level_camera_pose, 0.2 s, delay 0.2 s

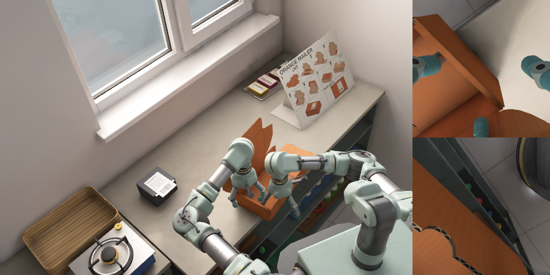R 126 1271 896, 5 100 1, -35 2 -94, 142, tips 0 -82 147, 71 41 147, -67 39 148. L -6 1181 881, 0 100 0, -74 0 -67, 90, tips 0 53 147, 46 -26 147, -45 -26 147. Base. Camera 1291, -9 70 71, 99 13 0
R531818474505600501465502406142t500500500i500500500m500500500 L499795470500600500426500433090t500500500i500500500m500500500 B500500500

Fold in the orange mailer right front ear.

R532819471507600500449504414142t500500501m499496500 L498795470501600500426500433090
